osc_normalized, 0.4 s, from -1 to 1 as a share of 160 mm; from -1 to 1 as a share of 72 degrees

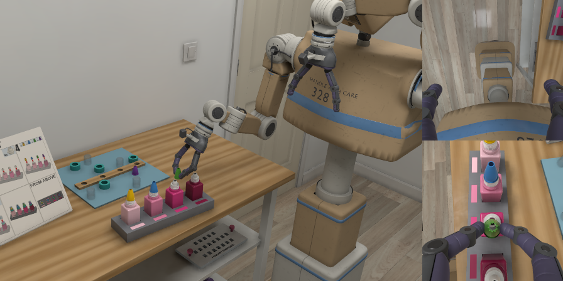R 417 -354 157, 54 -10 -84, -18 -98 0, 16, tips 0 -17 146, 0 15 146. L 283 19 509, 0 0 -100, 0 -100 0, 126, tips 0 75 146, 0 -74 147. Base. Camera 1399 675 973, -66 -61 -44, -70 71 7

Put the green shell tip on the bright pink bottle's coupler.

[0.061, -0.007, -0.037, 0.000, 0.000, 0.000, 0.99, 0.000, 0.000, 0.000, 0.000, 0.000, 0.000, 0.004, 0.002, -0.001, 0.000, 0.000, 0.000, -1.00, 0.000, 0.000, 0.000, 0.000, 0.000, 0.000, 0.000, 0.000, 0.000]
